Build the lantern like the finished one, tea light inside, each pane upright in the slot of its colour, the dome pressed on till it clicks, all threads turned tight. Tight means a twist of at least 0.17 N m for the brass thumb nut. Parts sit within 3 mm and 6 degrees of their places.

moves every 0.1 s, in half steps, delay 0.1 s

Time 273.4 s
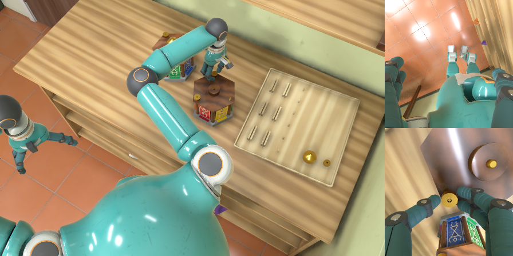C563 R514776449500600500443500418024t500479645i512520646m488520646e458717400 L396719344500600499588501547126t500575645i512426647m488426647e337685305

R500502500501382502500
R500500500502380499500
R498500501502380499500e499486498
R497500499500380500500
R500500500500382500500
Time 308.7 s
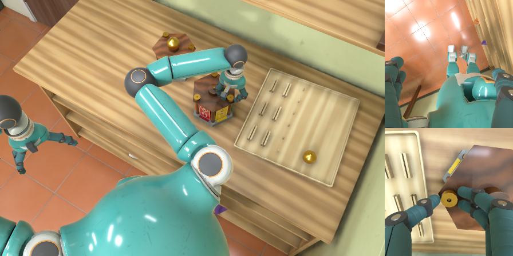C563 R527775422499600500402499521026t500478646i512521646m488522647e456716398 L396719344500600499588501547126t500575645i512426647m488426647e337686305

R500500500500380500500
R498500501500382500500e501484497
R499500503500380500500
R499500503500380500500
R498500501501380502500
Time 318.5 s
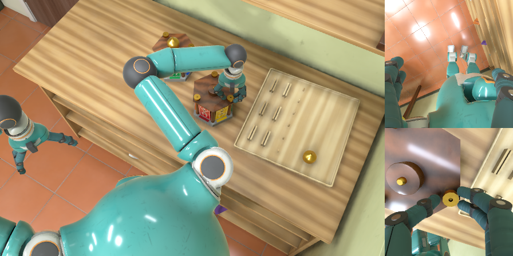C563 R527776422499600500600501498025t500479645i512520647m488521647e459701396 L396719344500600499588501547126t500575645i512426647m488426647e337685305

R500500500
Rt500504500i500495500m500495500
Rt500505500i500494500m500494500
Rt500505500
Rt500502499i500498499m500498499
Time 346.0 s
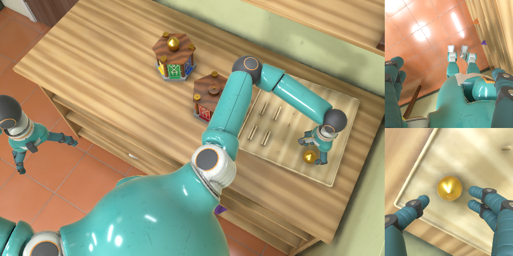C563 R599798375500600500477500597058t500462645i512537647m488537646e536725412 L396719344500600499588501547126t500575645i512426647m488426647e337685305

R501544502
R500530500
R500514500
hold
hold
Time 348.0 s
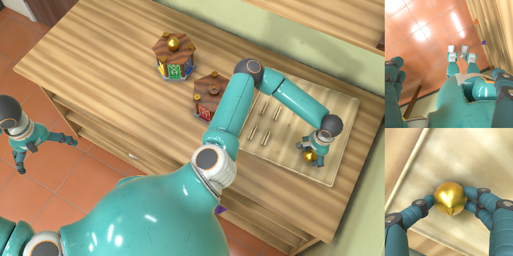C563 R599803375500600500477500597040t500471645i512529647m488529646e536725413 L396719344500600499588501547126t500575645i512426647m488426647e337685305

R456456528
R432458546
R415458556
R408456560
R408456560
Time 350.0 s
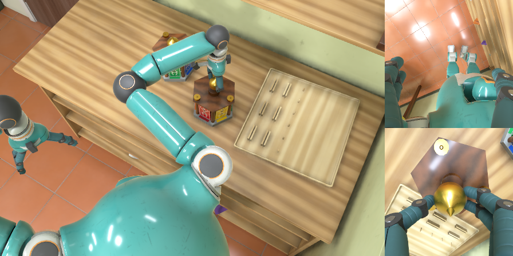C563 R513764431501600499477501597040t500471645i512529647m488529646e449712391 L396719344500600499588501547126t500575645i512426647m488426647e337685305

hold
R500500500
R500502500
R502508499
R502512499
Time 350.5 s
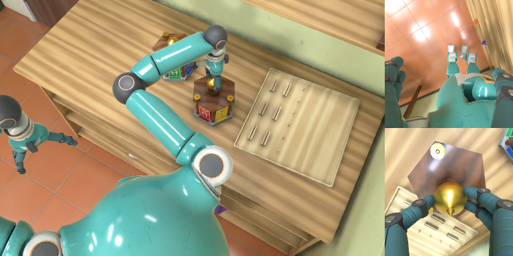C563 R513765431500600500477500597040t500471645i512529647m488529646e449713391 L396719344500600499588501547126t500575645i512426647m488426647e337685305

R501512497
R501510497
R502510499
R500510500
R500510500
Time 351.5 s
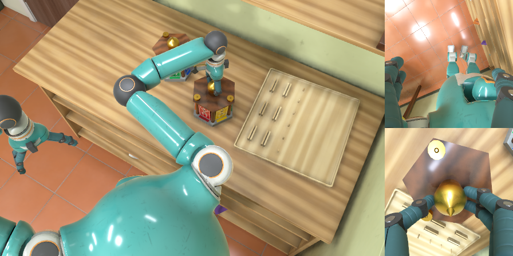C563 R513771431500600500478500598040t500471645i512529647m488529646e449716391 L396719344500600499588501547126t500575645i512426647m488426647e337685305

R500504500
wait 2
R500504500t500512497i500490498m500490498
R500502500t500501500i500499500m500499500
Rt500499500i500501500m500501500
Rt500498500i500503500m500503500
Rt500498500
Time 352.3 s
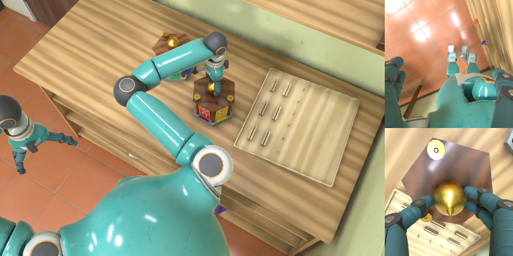C563 R513771431500600500478500598044t500469645i512530647m488530646e449717391 L396719344500600499588501547126t500575645i512426647m488426647e337685305

hold
hold
Rt500499500i500501500
R500496500t500499500
R500490500
R500488500t500499500
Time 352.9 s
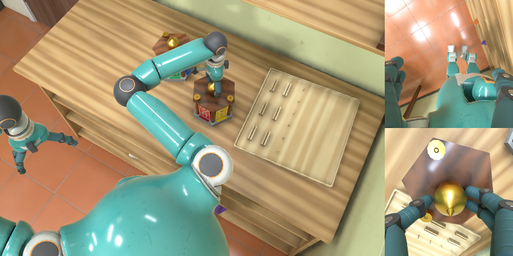C563 R513770431500600500478500598048t500467645i512533647m488532646e449716391 L396719344500600499588501547126t500575645i512426647m488426647e337685305

hold
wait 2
Rt500505500i500495500m500496500
hold
Ri500495500m500496500
Rt500504499
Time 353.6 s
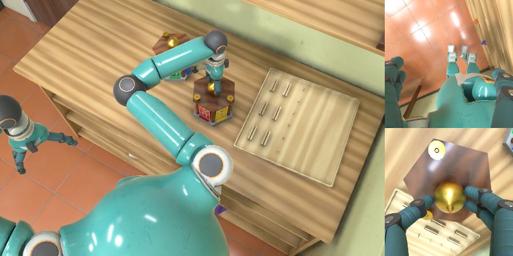C563 R513770431500600500478500598040t500472645i512529646m488529646e449716391 L396719344500600499588501547126t500575645i512426647m488426647e337685305

Rt500517495i500487496m500487497
Rt500529489i500477493m500478494
Rt500533486i500473491m500474492
R500500500t500533486i500473491m500473491
R500502500i500473491m500473491
R500508500
R500512500
R500516500
R500520500
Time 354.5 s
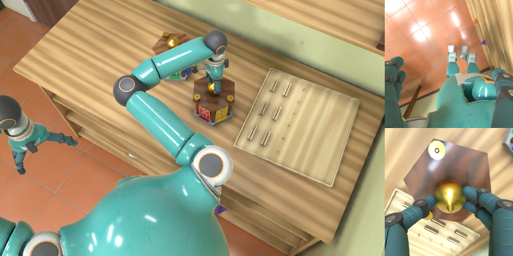C563 R513770431500600500478500598038t500473644i512528646m488528646e449716391 L396719344500600499588501547126t500575645i512426647m488426647e337685305

R500524500
R500526500
R500530500
R500534500
R502538499
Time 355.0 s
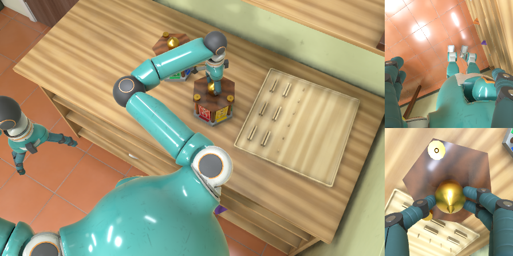C563 R513770431501600501478499598038t500473644i512528646m488529646e449717391 L396719343500600499588500547126t500575645i512426647m488426647e337685305

R502540499
R502502503498500501500 L501500506
hold
R501506502
L502498499
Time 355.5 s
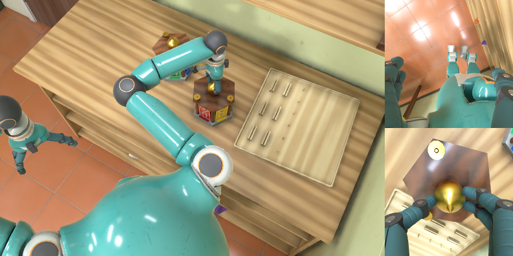C563 R513770431500600501478499598037t500473644i512527646m488528646e449716391 L396719344500600499588501547126t500575645i512426647m488426647e337686305

hold
hold
R500504500497498499500t500525491i500481495m500481495
R500498500496498500500t500509498i500493499m500493499
R500478500t500499500i500501500m500501500
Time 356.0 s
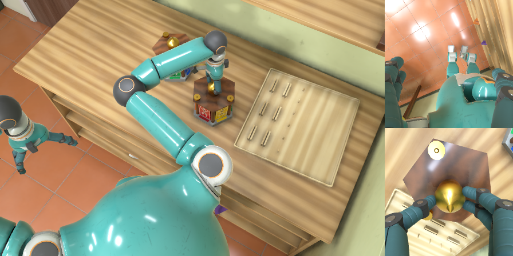C563 R513770431501600500477500597037t500473644i512527646m488528646e449716392 L396719344500600499588501547126t500575645i512426647m488426647e337686305

R502452499t500497500i500502500m500502500
R505436493500498500500t500494500i500505500m500505500
R511438482500492500500t500487501i500512500m500512500
R520458467500466500500t500480501i500519500m500519500e505458493
R529480455499438498500t500477501i500522500m500521500e504462491
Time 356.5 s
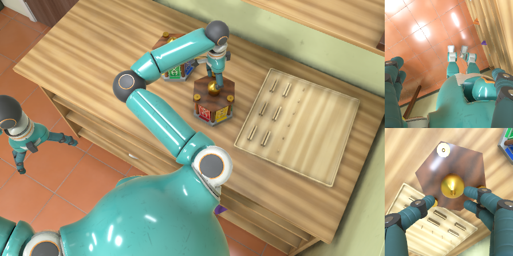C563 R515756427500600499466501594057t500462645i512537646m488538646e450707391 L396719344500600499588501547126t500575645i512426647m488426647e337685305

R532494451499424498500i500516500e505468493
R534500448500420500500e506466494
R533500446500420500500e508462493
R533500446499422498500
R533500449499422498500
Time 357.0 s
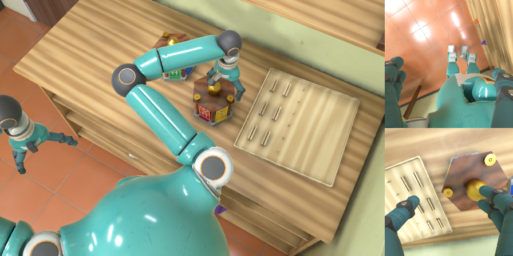C563 R523755414501600500416501555089t500446645i512552646m488552646e453697389 L396719344500600499588501547126t500575645i512426647m488426647e337685305

R534500448497420499500
R533500446497420499500e527448494
R534500448500422500500e530444492
R534500448500422500500e533440490
R533500449499424498500e537444488
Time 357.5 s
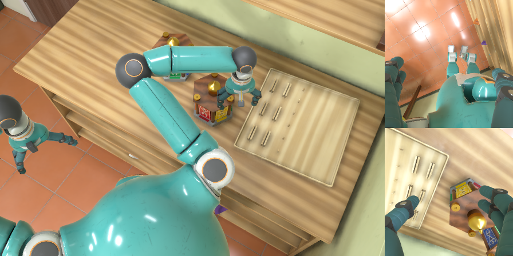C563 R534755398500600500403500477089t500446645i512553646m488552646e460683387 L396719344500600499588501547126t500575645i512426647m488426647e337686305

R525498460499438498500
R516500472499458498500
R508498486499478498500
hold
hold
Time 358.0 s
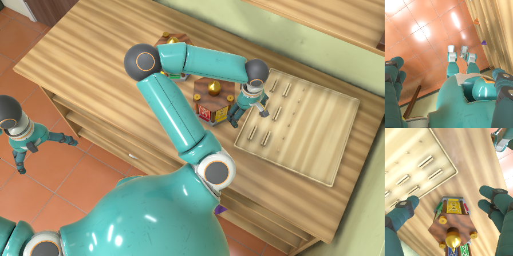C563 R538755392501600501416501445089t500446645i512553646m488553646e465675385 L396719344500600499588501547126t500575645i512426647m488426647e337686305

hold
R499490505500492500500
R494482513500480500500
R480484533500462500500
R467492554498444501500
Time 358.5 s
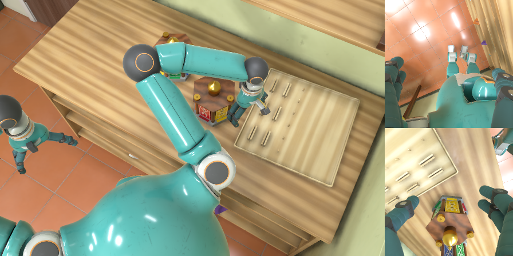C563 R537753394501600501422501437089t500446645i512553646m488553646e464674383 L396719344500600499588501547126t500575645i512426647m488426647e337686305

R460496570498430501500e487488478
R456498576500422500500
R455498577501420502500
R455500577501422502500
R454498580500420500500
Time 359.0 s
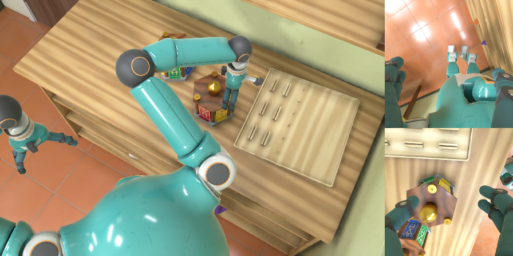C563 R525751413500600500480500402089t500446645i512553646m488553646e462672379 L396719344500600499588501547126t500575645i512426647m488426647e337685305

R453498578500420500500e499512510
R453498578501420502500e499514514
R455500577501422502500
R455498577501422502500e511508519
R455502577500420500500e506522527
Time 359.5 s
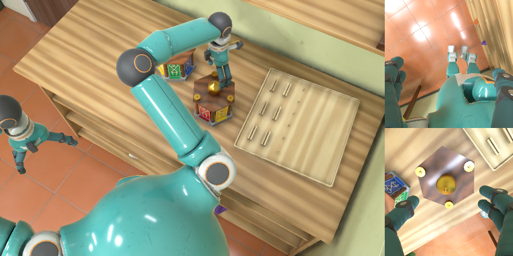C563 R511751436500600500559500419089t500446645i512553646m488553646e462675382 L396719344500600499588501547126t500575645i512426647m488426647e337685305

R456510579500420500500e509526532
R456516576501422502500
R456520576501422502500e513530534
R457524573503420501500e506544538
R455526574501420502500e506554543
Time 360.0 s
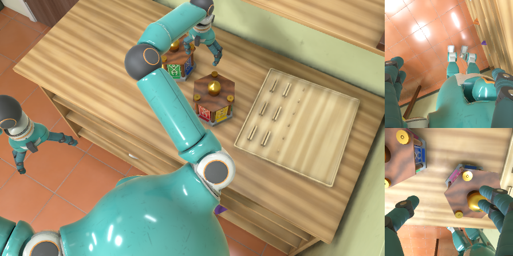C563 R500754455500600499597500474089t500446645i512553646m488553646e465684392 L396719344500600499588501547126t500575645i512426647m488426647e337685305

R457522573501424502500e511556542 Le501500502
R467520559500438500500e509550532
R478512538503458501500e510528522
R489506520503478501500
hold
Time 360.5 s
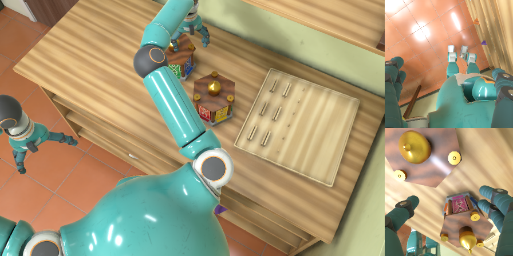C563 R491759470500600500596500529089t500446645i512553646m488553646e468694400 L396719344500600499588501547126t500575645i512426647m488426647e337685305

R500504500
hold
hold
hold
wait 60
R497504488500490500500
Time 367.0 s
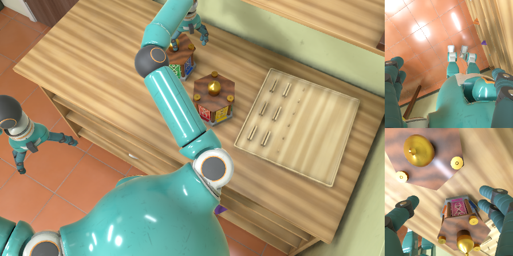C563 R491759471500600500595500530089t500446645i512553646m488553646e468694400 L396719344500600499588501547126t500575645i512426647m488426647e337685305

R495510471500478500500
R492514454500464500500
R490518443500456500500
R490522439500458500500
R489528442499464498500
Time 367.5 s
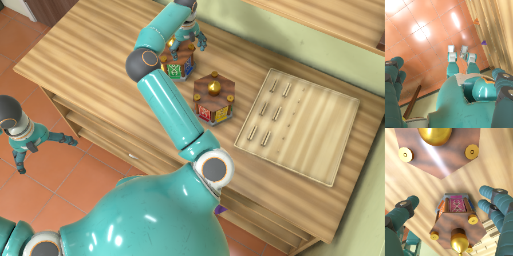C563 R489763460500600501583500555089t500446645i512553646m488553646e460689391 L396719344500600499588501547126t500575645i512426647m488426647e337685305

R493544456499478498500
R496562472498492501500
R498574489
R501578497
R499580498
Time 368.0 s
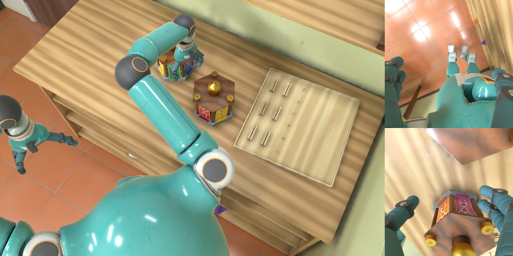C563 R488778452500600500575500566089t500446645i512553646m488553646e456694390 L396719344500600499588501547126t500575645i512426647m488426647e337685305

R500576500e493546516
R500558500e490546510
R500534500e490532503
R500512500
hold
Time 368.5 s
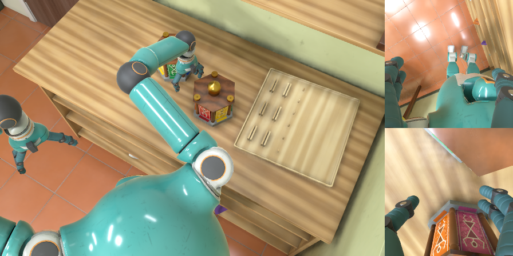C563 R488793452500600500575500566089t500446645i512553646m488553646e454703393 L396719344500600499588501547126t500575645i512426647m488426647e337685305

hold
hold
R500472500t500507500i500495500m500495500
R499440503t500515500i500487500m500487500
R499408503t500513500
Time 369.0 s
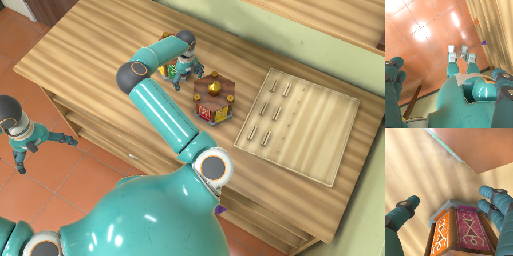C563 R488787452500600500575500566079t500452645i512548646m488548646e454700392 L396719344500600499588501547126t500575645i512426647m488426647e337685305

R500392500500502500500i500488500m500487500
R499404498500518500500i500488500m500488500
R501434497499538498500t500502500i500488500m500488500
R502464496499558498500t500508500i500488500m500488500
R501480495500572500500t500512500i500489500m500489500
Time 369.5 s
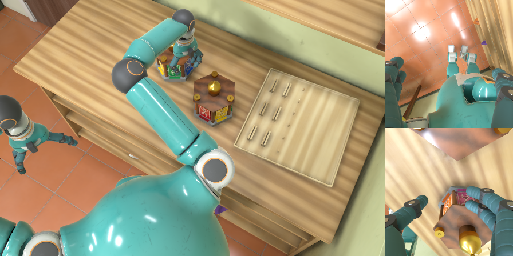C563 R488766451500600500593500538047t500463645i512529646m488528646e453692387 L396719344500600499588501547126t500575645i512426647m488426647e337685305

R503488489500578500500t500512500i500495500m500495500
R504490486500580500500t500511500i500495500m500496500
R505492485500582500500t500507499i500494499m500494499
R507494484500582500500t500502500i500498500m500498500
R505494485500580500500t500507498i500495499m500495499
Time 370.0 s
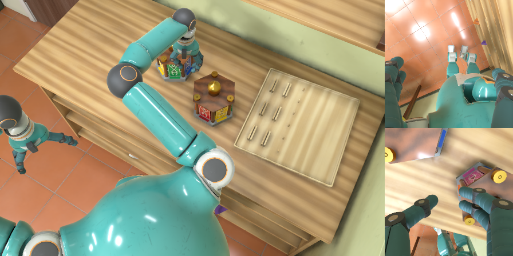C563 R489763448500600501596500472028t500476645i512521646m488521646e450694384 L396719344500600499588501547126t500575645i512426647m488426647e337685305

R504494484498580501500t500518494i500488496m500488496
R504492484500580500500t500503500i500497500m500498500
R504492484500582500500t500495502i500504501m500504501
R505494485500580500500m500508503
R505494485500580500500e493508495
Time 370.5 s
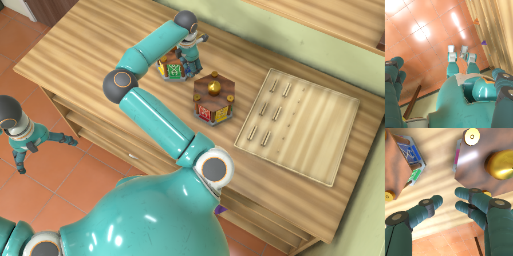C563 R491761443500600501543501410025t500478645i512520646m488521646e447698382 L396719344500600499588501547126t500575645i512426647m488426647e337685305

R505494485500580500500e494502494
R504492484498580501500m500501500
R504492484498580501500
R505494485499580498500
R505494485499580498500
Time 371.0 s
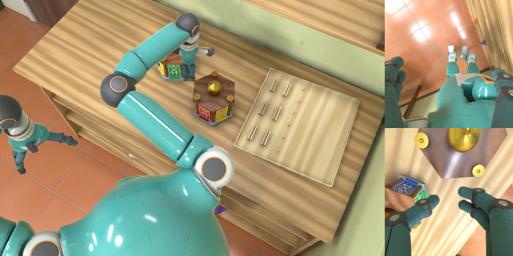C563 R492760439500600500477500403027t500477645i512522646m488522647e445700381 L396719344500600499588501547126t500575645i512426647m488426647e337686305

R504494484500582500500
R504492484500582500500
R505494485500580500500e495506496
R505494485500580500500e495506496
R505492485500580500500e495508496
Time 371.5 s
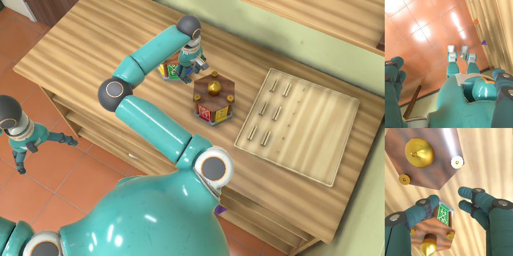C563 R493758435500600500416500445027t500477645i512522646m488522647e443703379 L396719344500600499588501547126t500575645i512426647m488426647e337685305

R504496484500580500500e497510499
R505496485500580500500
R505502485498580501500
R505506485500582500500
R504510486500580500500
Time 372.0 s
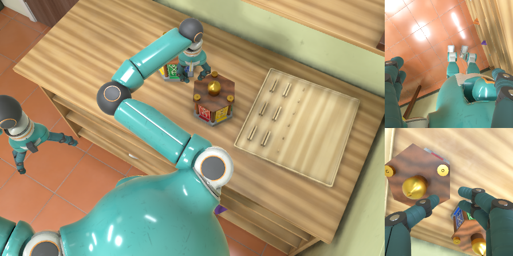C563 R495758430500600500403500525027t500477645i512522646m488522647e441707379 L396719344500600499588501547126t500575645i512426647m488426647e337685305

R504510486500580500500e494516497
R505510485500580500500e496512498
R505510485500580500500e496514498
R504510486500582500500e498518501
R504514486498582501500e496520500
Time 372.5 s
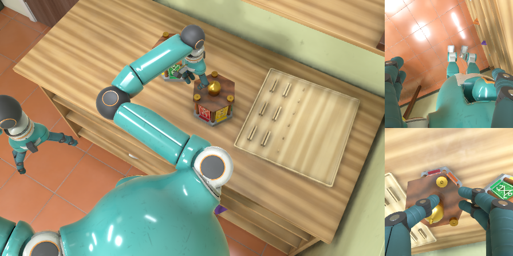C563 R496760427500600500440500580027t500477645i512522646m488522647e440711378 L396719344500600499588501547126t500575645i512426647m488426647e337685305

R503514489500580500500e498518501
R504514491500580500500
R502516492500580500500
R501518495500576500500
R503526494500550500500
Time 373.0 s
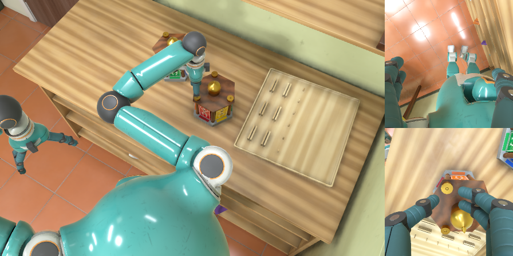C563 R497765424500600500510500599027t500477645i512522646m488522647e439717378 L396719344500600499588501547126t500575645i512426647m488426647e337685305

R501534495500522500500
R501526497
hold
R502500499500500500500
hold
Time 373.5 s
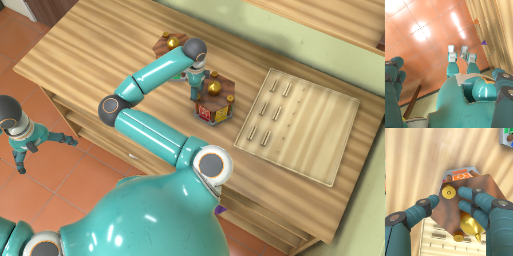C563 R497769424500600500520500598027t500477645i512522646m488522647e438721378 L396719344500600499588501547126t500575645i512426647m488426647e337685305

hold
hold
R497506499
R497514499
R499524498
R500530500e499510498
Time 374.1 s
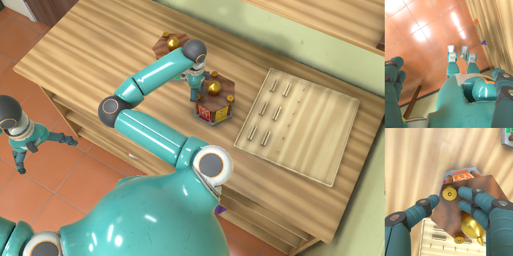C563 R497772423500600500520500598027t500477645i512522646m488522647e438723378 L396719344500600499588501547126t500575645i512426647m488426647e337685305

R500526500
R500516500
R500508500
hold
hold
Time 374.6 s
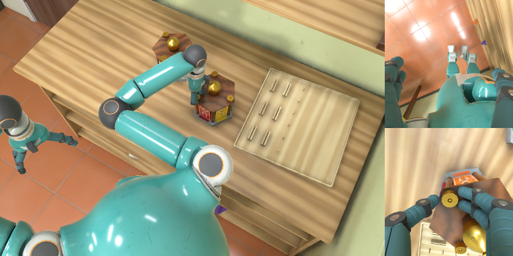C563 R497776423500600500520500598027t500477645i512522646m488522647e438724377 L396719344500600499588501547126t500575645i512426647m488426647e337685305

Rt500504500i500497500m500496500
Ri500496500m500495500
Rt500504500m500495500
Rt500504500i500496500m500495500
Rt500504500i500496500m500496500
Rt500503499i500499500m500497499
Rt500509496i500494498m500492497
Rt500516493i500489496m500487495
Rt500518492i500488495m500486494
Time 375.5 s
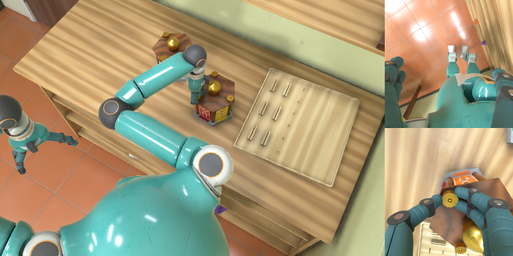C563 R497776423500600500520500598015t500483645i512516646m488516646e438724377 L396719344500600499588501547126t500575645i512426647m488426647e337685305

R500500500500496500500t500518492i500487495m500485494
R500502500500492500500t500520491i500486495m500484494
R500502500500490500500i500487495
R500502500500488500500
R500502500500484500500
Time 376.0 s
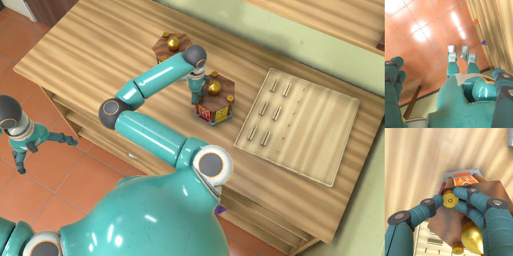C563 R497776423500600500511500599013t500484645i512514645m488515646e438724377 L396719344500600499588501547126t500575645i512426647m488426647e337685305

R500502500500482500500
R500502500500482500500
R498502501500482500500
R498502501500482500500
R498502501500480500500
